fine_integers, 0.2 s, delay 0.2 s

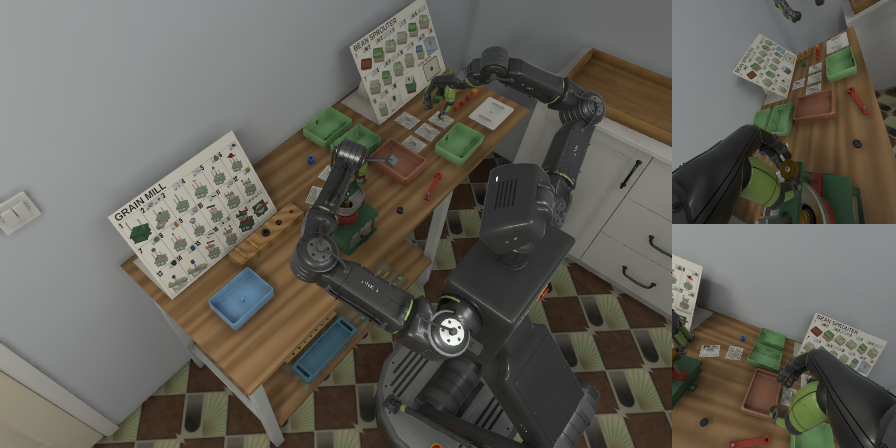R 439 -318 317, 4 26 -97, 98 -18 -1, 33, tips 15 23 125, 24 71 125, 6 71 125, -10 41 66, -21 39 60. L 502 -62 205, 1 0 -100, -56 83 0, 25, tips 20 -26 124, 23 -69 126, 5 -62 125, -9 -42 56, -22 -42 51. Base. Camera -87 681 1287, 40 -43 -81, -75 -66 -1
43931,-31779,31687,-22676,-18936,-2954,3268,1481,2303,12455,2383,7056,12526,627,7086,12507,-984,4061,6585,-2102,3875,5969,50240,-6209,20519,-9201,29981,-14,2532,2045,-2556,12427,2291,-6944,12625,465,-6232,12508,-936,-4207,5621,-2199,-4190,5077,0,0,0

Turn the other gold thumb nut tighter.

43913,-31786,31690,-22667,-18929,-2969,3263,1530,2355,12452,2379,7040,12556,626,7103,12512,-989,4073,6522,-2074,3868,5971,50047,-6301,20512,-9184,30012,24,3496,1637,-2137,12428,2397,-7208,12517,629,-7212,12493,-990,-4059,6214,-2176,-4008,5628,-2,10,-3
